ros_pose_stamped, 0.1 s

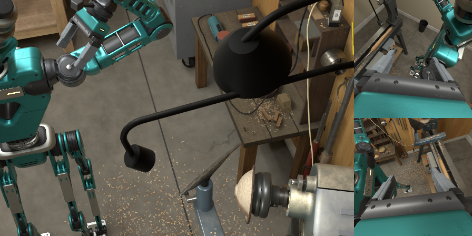R 343 -88 1315, 3 79 -61, 100 -7 -4, 94. L 164 247 1364, 27 -69 -67, -93 -36 -2, 94. Camera 1223 304 2279, -63 14 -76, 24 97 -3
right_pose: {position: {x: 0.3434, y: -0.0881, z: 1.3146}, orientation: {x: -0.661, y: -0.608, z: -0.308, w: 0.313}}
right_gripper: {position: 0.0940}
left_pose: {position: {x: 0.1644, y: 0.2468, z: 1.3639}, orientation: {x: 0.751, y: -0.522, z: 0.338, w: 0.224}}
left_gripper: {position: 0.0940}

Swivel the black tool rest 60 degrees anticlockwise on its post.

left_pose: {position: {x: 0.1728, y: 0.2629, z: 1.3580}, orientation: {x: 0.753, y: -0.522, z: 0.338, w: 0.214}}
left_gripper: {position: 0.0860}
